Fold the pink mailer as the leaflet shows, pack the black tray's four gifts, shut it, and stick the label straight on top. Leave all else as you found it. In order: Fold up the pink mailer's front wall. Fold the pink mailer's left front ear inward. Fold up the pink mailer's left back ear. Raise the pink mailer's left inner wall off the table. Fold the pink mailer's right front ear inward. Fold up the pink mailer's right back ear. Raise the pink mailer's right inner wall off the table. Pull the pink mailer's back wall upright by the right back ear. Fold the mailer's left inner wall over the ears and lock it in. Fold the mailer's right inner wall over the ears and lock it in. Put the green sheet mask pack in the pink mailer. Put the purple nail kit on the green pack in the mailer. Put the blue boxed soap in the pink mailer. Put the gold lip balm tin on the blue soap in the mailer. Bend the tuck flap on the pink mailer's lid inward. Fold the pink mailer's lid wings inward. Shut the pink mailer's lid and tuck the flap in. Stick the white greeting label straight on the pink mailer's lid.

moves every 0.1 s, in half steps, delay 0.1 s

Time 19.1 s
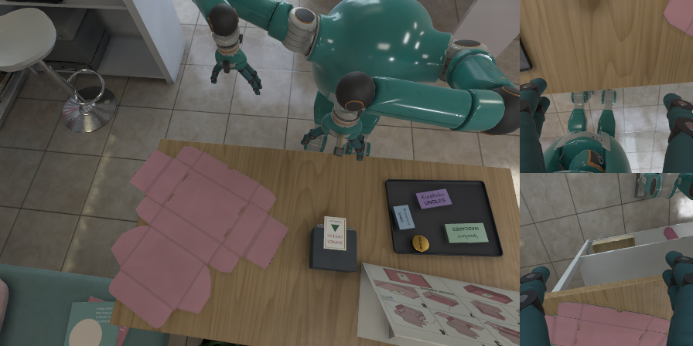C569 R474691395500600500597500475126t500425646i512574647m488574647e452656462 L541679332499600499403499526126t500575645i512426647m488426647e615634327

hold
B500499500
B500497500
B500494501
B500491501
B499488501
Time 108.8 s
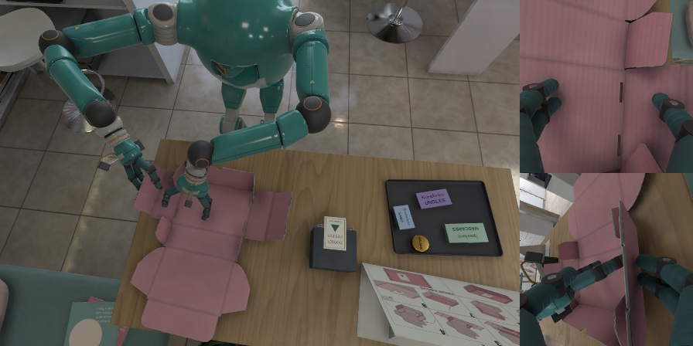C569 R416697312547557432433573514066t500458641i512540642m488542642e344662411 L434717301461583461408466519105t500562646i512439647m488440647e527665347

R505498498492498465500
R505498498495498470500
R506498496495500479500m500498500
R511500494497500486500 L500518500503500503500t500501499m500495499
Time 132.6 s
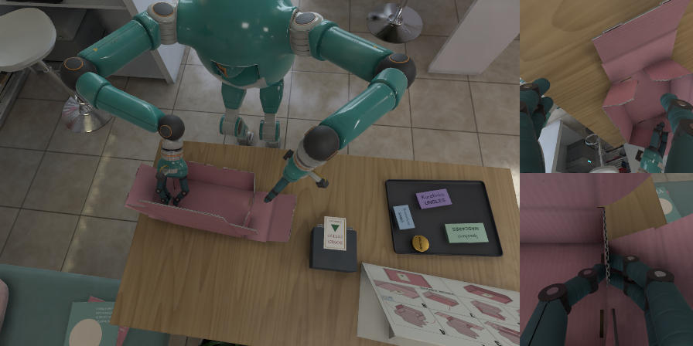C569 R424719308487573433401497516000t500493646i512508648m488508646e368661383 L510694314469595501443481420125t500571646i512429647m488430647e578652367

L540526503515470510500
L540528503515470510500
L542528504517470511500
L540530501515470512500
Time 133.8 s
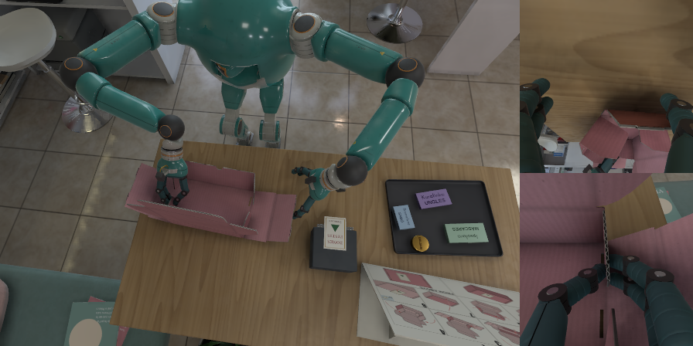C569 R424719308487573433401497516000t500493646i512508648m488508646e368661383 L519718312450587503489498401125t500571646i512429647m488430647e588662373

L498500499
hold
hold
L500498500
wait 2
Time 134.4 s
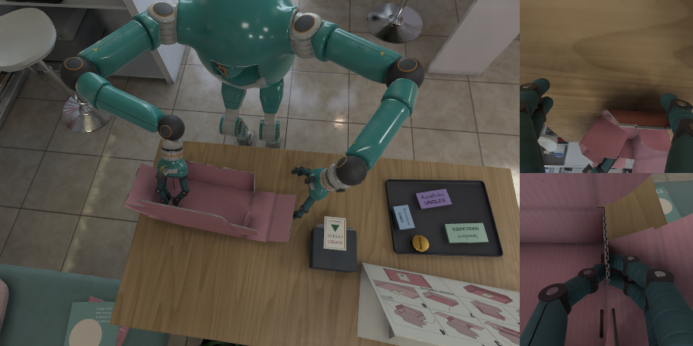C569 R424719308487573433401497516000t500493646i512508648m488508646e368661383 L519718312450587503489497401125t500571646i512429647m488430647e588662373

hold
L486478503493500502500
L473456509487502501500e506478513
L463448511486502499500
L457450511488502497500
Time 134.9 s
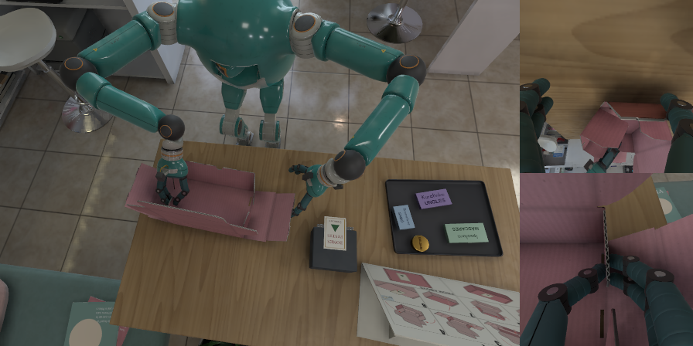C569 R424719308487573433401497516000t500493646i512508648m488508646e368661383 L516713313450586499489492401125t500572646i512429647m488430647e589660374

L451458511489502496500
L446464511488502493500
L442472511484500491500
Rt500511495i500489496 L442480511480500490500
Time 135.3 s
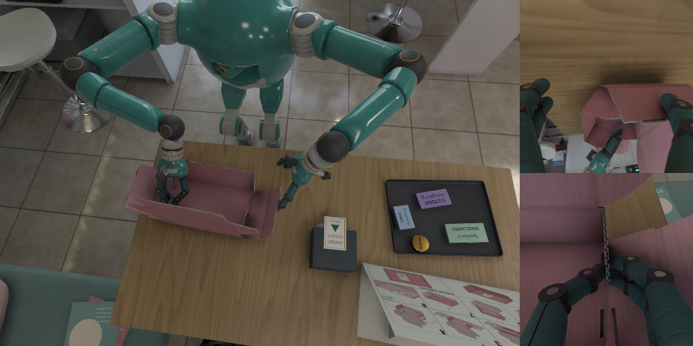C569 R424719308487573433401497516000t500493646i512508648m488508646e368661383 L506704315453588491487483402125t500572645i512429647m488430647e586656373

L444490510478504489500
L442500509475508486500e469482479
L447510509472510484500t500499500e469480481
L452514507471510486500e471486482
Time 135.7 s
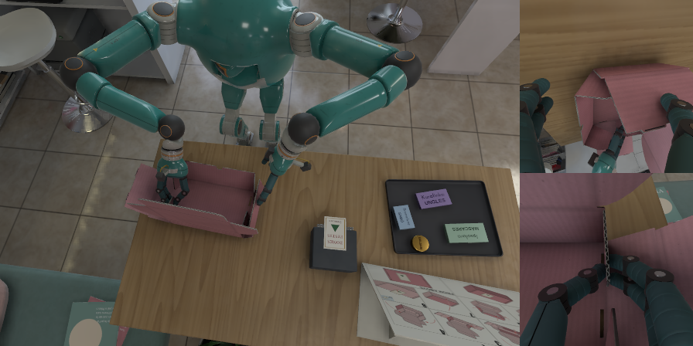C569 R424719308487573433401497516000t500493646i512508648m488508646e368661383 L494701317460589477483468407125t500572645i512429647m488430647e581653369

L462516504477504489500e473496481
L471514503482498491500
L482508502489498496500
hold
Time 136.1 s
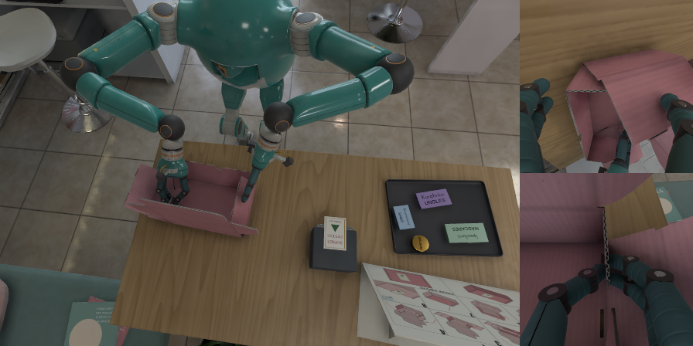C569 R424719308487573433401497516000t500493646i512508648m488508646e368661383 L485704318467586462477454414125t500572645i512429647m488430647e575651365

hold
Lt500499501
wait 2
L500502500
L502502501
hold
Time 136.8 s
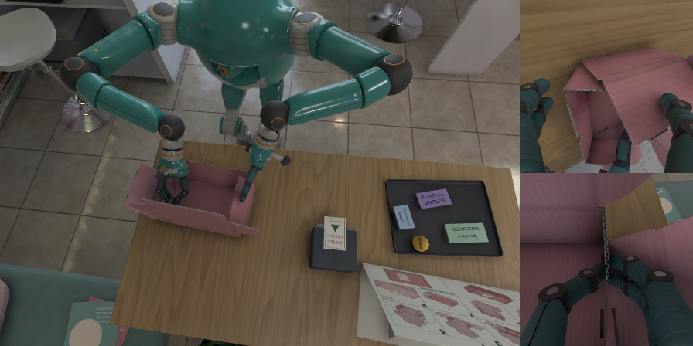C569 R424719308487573433401497516000t500493646i512508648m488508646e368661383 L484704318467586460477452415125t500572646i512429647m488430647e574651365

hold
hold
L496502499501502498500t500491500i500508500m500508500
L493502497499506497500t500488500i500512500m500511500
L491502494495506496500t500489500i500511500m500511500
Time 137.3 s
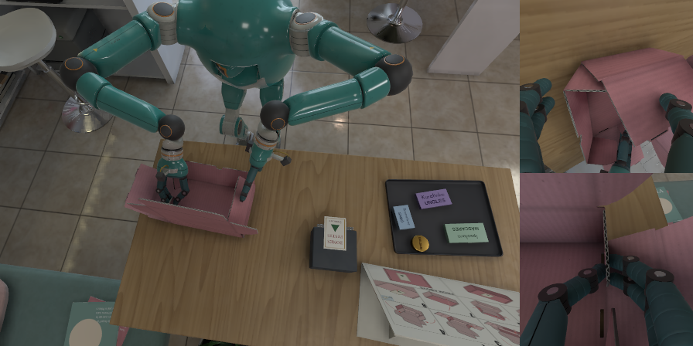C569 R424719308487573433401497516000t500493646i512508648m488508646e368661383 L484704318468586461476452416117t500568646i512434647m488434647e574651365

L494502493493506495500t500491500i500511500m500510500
L496502494493506497500t500493500i500511500m500510500
L496502494494506498500t500494500i500504500m500498500
L495504491495508496500t500493500i500504500
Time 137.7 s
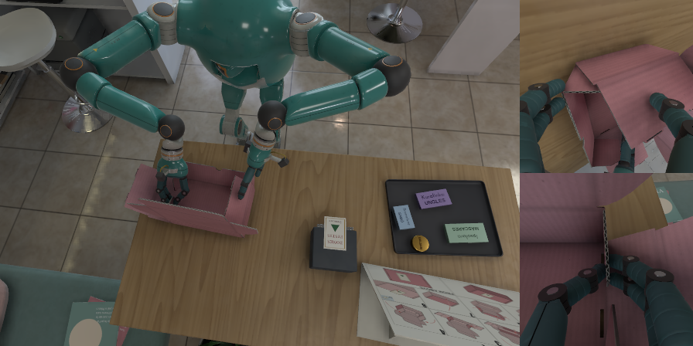C569 R424719308487573433401497516000t500493646i512508648m488508646e368661383 L483704317468585458471449419094t500558646i512448647m488445647e573651364

L495504491493510495500t500496500i500500499m500500499
L495504491493512497500t500501501i500503500m500506500
L495504491494514498500t500498501i500506500m500511500
L495504491495514496500t500495501i500508501m500511501
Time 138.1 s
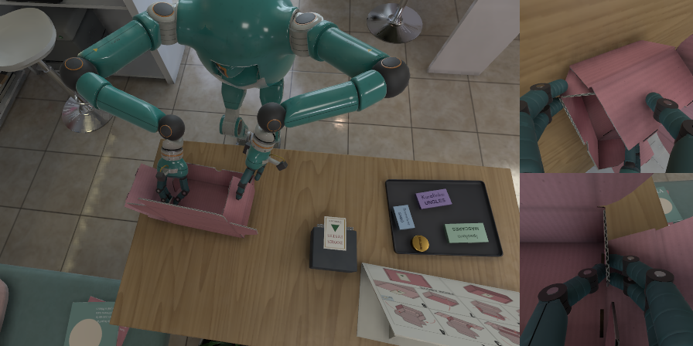C569 R424719308487573433401497516000t500493646i512508648m488508646e368661383 L482705315467583456463446424091t500555646i512450647m488444647e573652363

L495504491495516496500i500506500
L496504490495518496500t500492500i500507500m500509500
L497504490494520498500t500493499i500507499m500508499
L496506490494522498500t500494499m500507499
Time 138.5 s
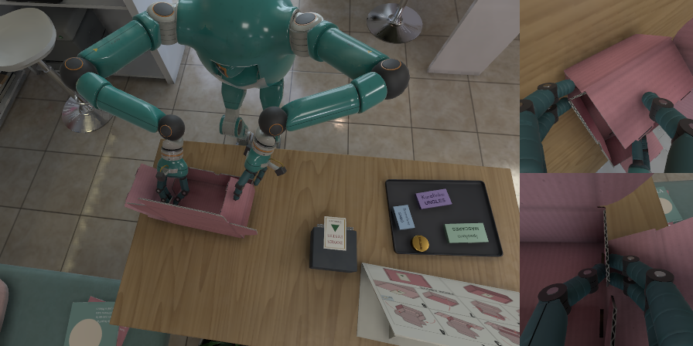C569 R424719308487573433401497516000t500493646i512508648m488508646e368661383 L481705314464583457453444432076t500549646i512458647m488454647e573653363

L496506490495522496500i500504500
R500510500 L497504492497516497500i500504500m500504500
L498504495501508498500t500499500i500503500m500502500
Lt500501500i500502500
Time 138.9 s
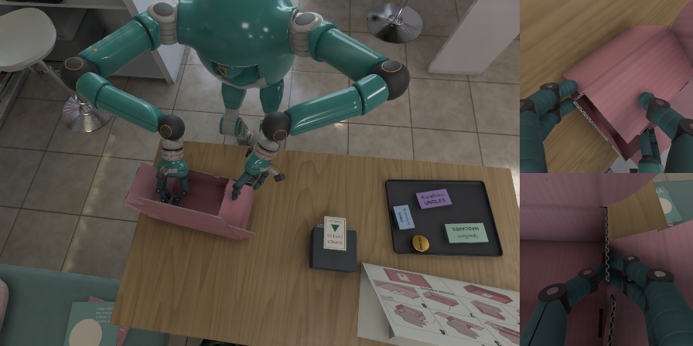C569 R424719308487573433401497516000t500493646i512508648m488508646e368661383 L481706312460582460444443440070t500546646i512460646m488458646e574654363

L498504499500502500500i500501500m500500501
Lt500502500
L499502497
L499502497500502500500t500500501m500501500
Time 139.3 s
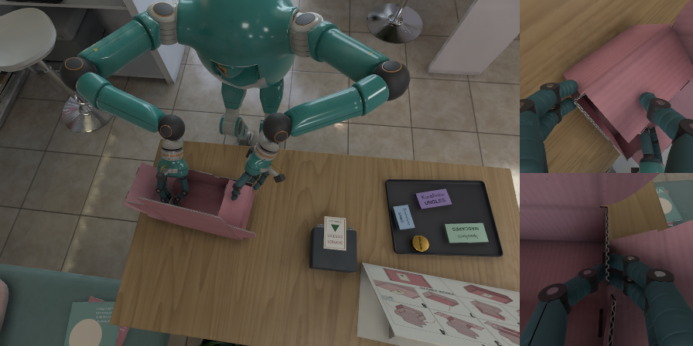C569 R424719308487573433401497516000t500493646i512508648m488508646e368661383 L481706312459582461443443441071t500547646i512460646m488458647e574654363

L500504494497510501500t500496500i500504500m500504499e505498504
Re503496499 L501506492495520502500
L502506490494526504500t500494500i500506500m500505500
L504508491494526504500t500494500i500506500m500505500
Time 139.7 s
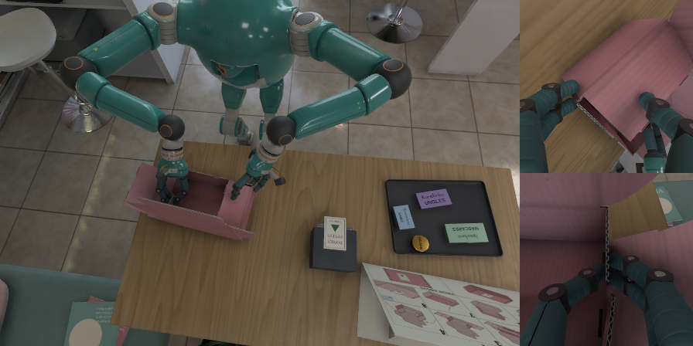C569 R424719308487573433401497516000t500493646i512508648m488508646e368660383 L481706311454581463438441448068t500546646i512462646m488460646e575654364

L502508494498524499500t500494500m500505500
L499508497501522496500t500496500
L496508500504522495500t500498500i500501500m500501500
L495506502505522493500
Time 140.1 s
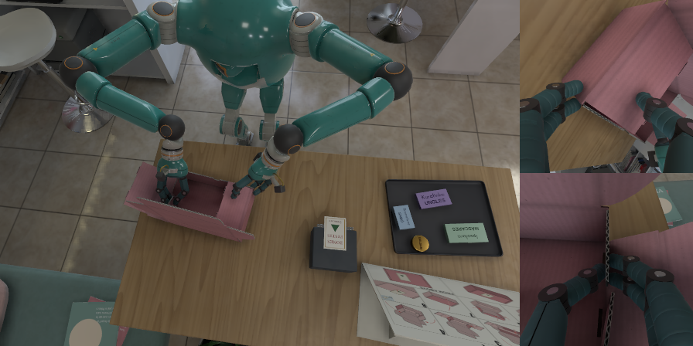C569 R424719308487573433401497516000t500493646i512508648m488508646e368660383 L481707311449581471430441460060t500542646i512466646m488464646e576656364

Rt500510496i500488495 L495508502504520489500t500501500m500499500
L495510502505518487500i500499500
L496508500505518487500
L496508500505516487500
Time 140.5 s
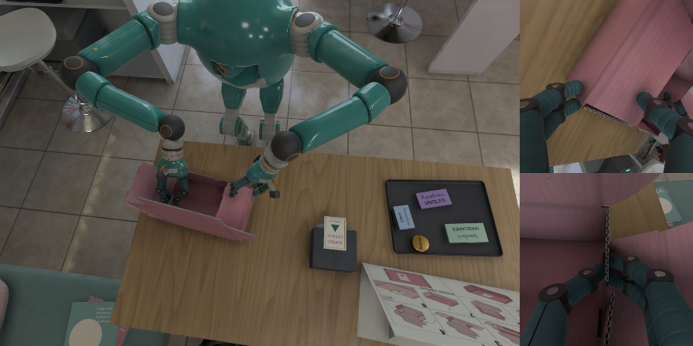C569 R424719308487573433401497516000t500493646i512508648m488507646e368660383 L481708311452585481420448469062t500543646i512466646m488463646e573657362

L496508500506504485500t500499500i500501500m500501500
L494508498507494481500
L495508496508490480500
L495510496507488481500
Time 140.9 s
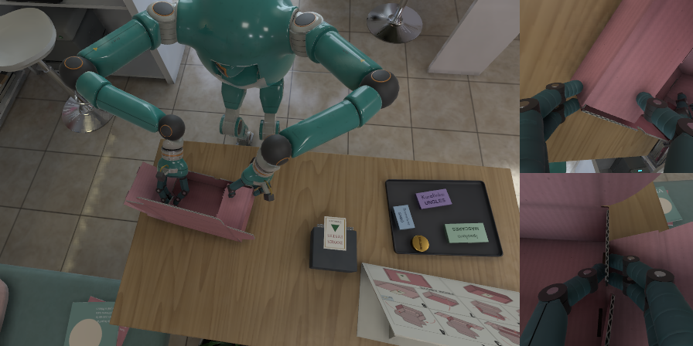C569 R424719308487573433401497516000t500493646i512508648m488507646e368660383 L480710311462591486414459468061t500543646i512466646m488463646e567656359

L497506497503492488500
hold
hold
L505504493504484495500m500500501
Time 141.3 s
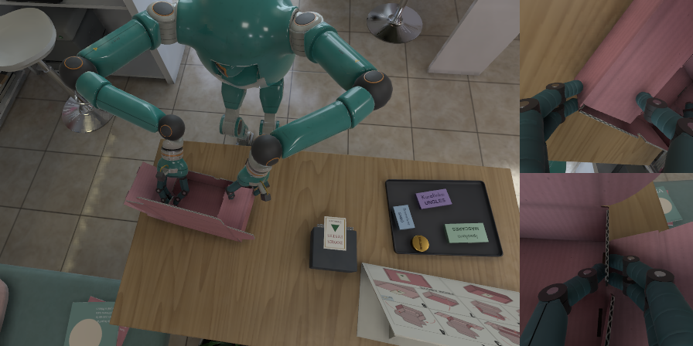C569 R424719308487573433401497516000t500493646i512508648m488507646e368660383 L480710311469594486413466464061t500543646i512466646m488463646e563655357

L508506490506474491500t500501500i500497500m500498500
L511506489503494493500t500502500i500492500m500495500
L513504490502522494500t500503500i500489500m500493500
L510504487502534494500m500494500
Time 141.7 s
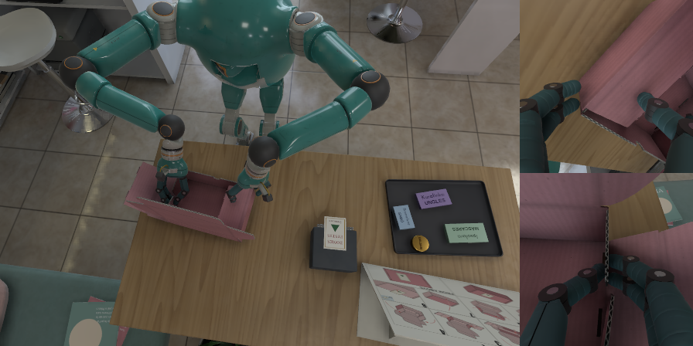C569 R424719308487573433401497516000t500493646i512508648m488507646e368660383 L482711310474596487414471458067t500545645i512462646m488460646e561654356

L503504482502536494500
L498504478502536494500e474504490
L495506479502534494500
L496504488501522496500
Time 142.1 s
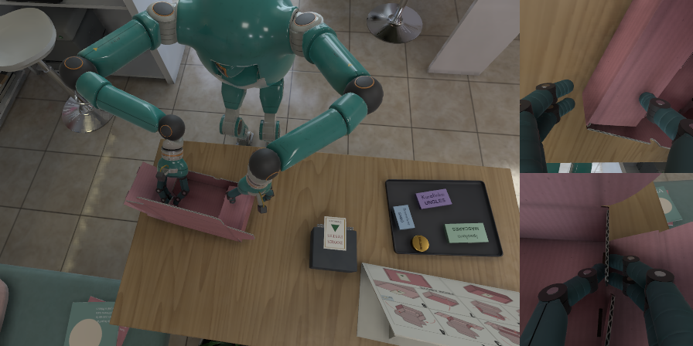C569 R424720308487573433401497516000t500493646i512508648m488507646e368660383 L482711306475597495405475482074t500546645i512456646m488456647e557656354

hold
hold
L495512491500516494500t500496500i500505500m500504500
L490520483501530487500t500488500i500512500m500512500
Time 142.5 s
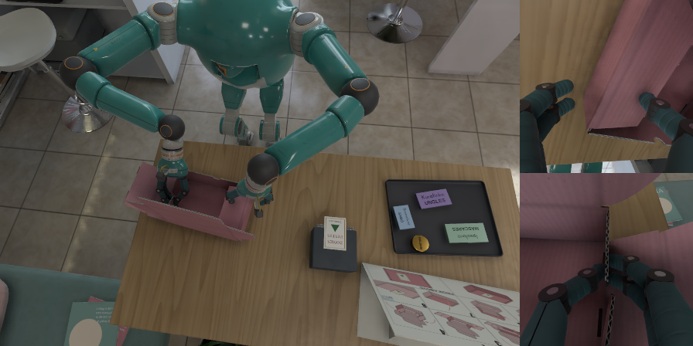C569 R424719308487573433401497516000t500493646i512508648m488507646e368660383 L482711305476597498403476490073t500546645i512456646m488456647e555656353

L489526478500534483500t500488500i500512500m500512500
L493528480498534482500t500503500i500512500m500512500
L495520481498534488500t500500501i500503500m500503500
L494512483498532493500t500497500
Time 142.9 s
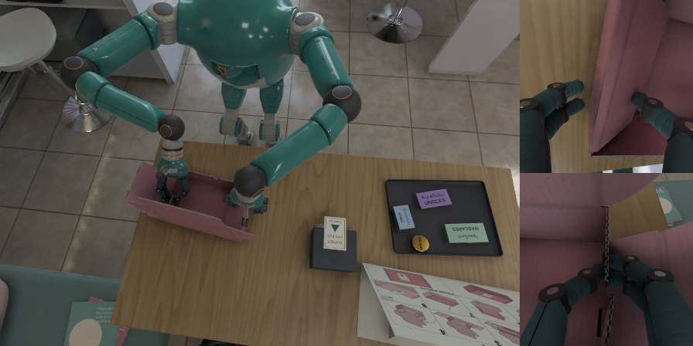C569 R424719308487573433401497516000t500493646i512508648m488507646e368660383 L480716302487599502402487515054t500540645i512468646m488468647e545659350

L494506489499518497500t500491499i500500499m500500499
L492504493500506500500
L494502493499500502500t500492499i500503500m500503500
L494502493499500502500m500503500
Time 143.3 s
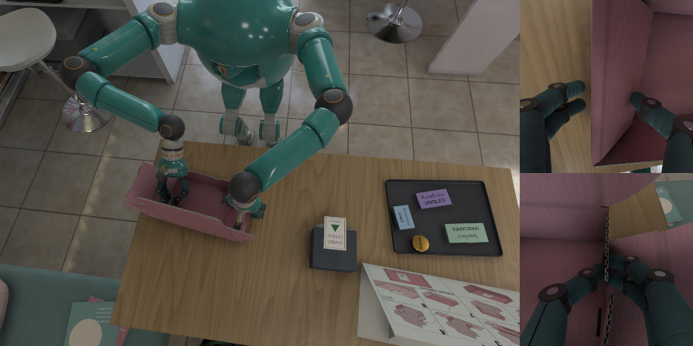C569 R424719308487573433401497516000t500493646i512508648m488507646e368660383 L479717300489599503404488527049t500535645i512469646m488469646e540660349

L495506496499500497500t500495500i500503500m500503500
L495510496498500488500t500495500i500503500m500503500
L497514497495500481500t500495500i500503500m500503500
L499516497493500476500i500503500m500504500
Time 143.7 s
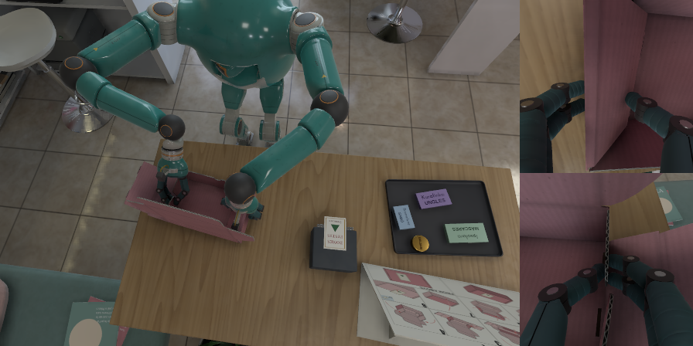C569 R424719308487573433401497516000t500492646i512508648m488507646e368660383 L478718299493600502404493527041t500529645i512472646m488472646e537661348

L501514498493500476500t500496500i500504500m500504500
Rt500512495m500493497 L500512500494500478500t500496500i500504500m500504500
L500508500497500486500i500504500
Lt500496499i500504499m500505499
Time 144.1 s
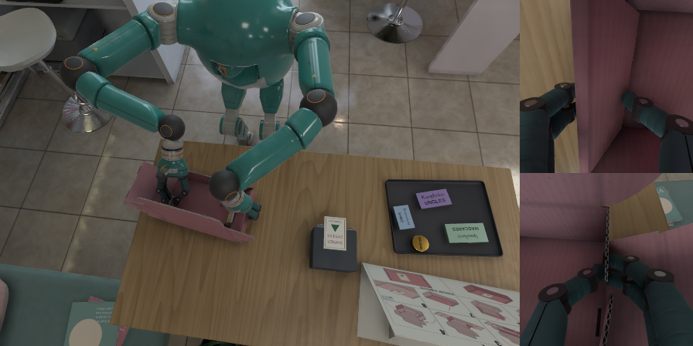C569 R424719308487573433401497516000t500493646i512508648m488507646e368660383 L478720299510599497404510527033t500525645i512475646m488475646e530660348

Lt500495499i500505499m500506499
Lt500496499m500505499
Lt500498500i500503500m500503500
L499502502499500497500t500495499i500505499m500505499
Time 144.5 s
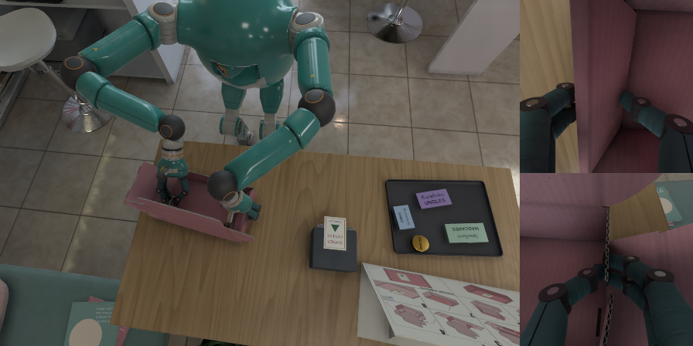C569 R424719308487573433401497516000t500493646i512508648m488507646e368660383 L478720299511599497404511527029t500523644i512477646m488477646e529660348

L497504501498500493500t500493498i500507498m500507498
L498506499498500488500t500491497i500508498m500509498
Lt500491498i500509498m500509498
L500502500498500499500t500492498i500509498m500509498
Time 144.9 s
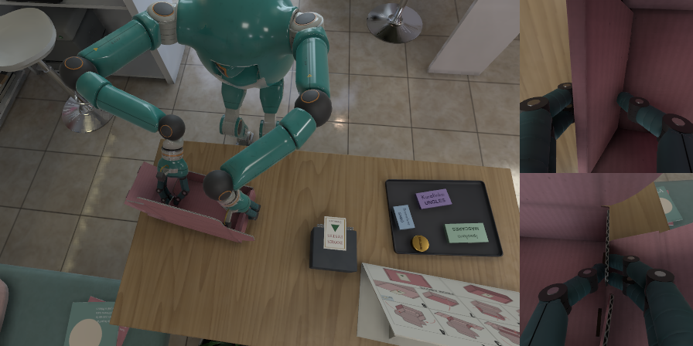C569 R424719308487573433401497516000t500493646i512508648m488507646e368660383 L479721299517599496405517526024t500520644i512479645m488479646e527659348

L504500500500500504500t500491498i500510498m500510498
L505498498503500510500t500490496i500511497m500511497
L508498497503500514500t500488496m500511497
L509498495504500517500t500486495i500510497m500511497
